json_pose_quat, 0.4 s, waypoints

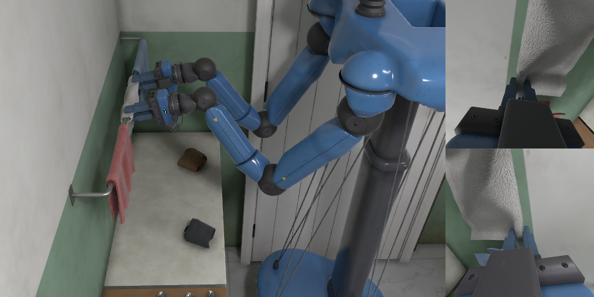R 686 -160 1233, 98 -1 -22, 22 0 98, 18. L 688 17 1232, 98 -1 -21, -21 0 -98, 18. Base. Camera 475 1187 2014, -4 -79 -62, -100 4 2
{"right": {"position": [0.686, -0.160, 1.233], "rotation": [0.445, 0.553, 0.550, 0.441], "gripper": 0.018}, "left": {"position": [0.688, 0.017, 1.232], "rotation": [0.442, -0.549, 0.552, -0.446], "gripper": 0.018}, "base": [0.000, 0.000, 0.000]}

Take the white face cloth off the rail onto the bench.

{"right": {"position": [0.679, -0.159, 1.236], "rotation": [0.448, 0.550, 0.548, 0.443], "gripper": 0.014}, "left": {"position": [0.681, 0.018, 1.235], "gripper": 0.016}}
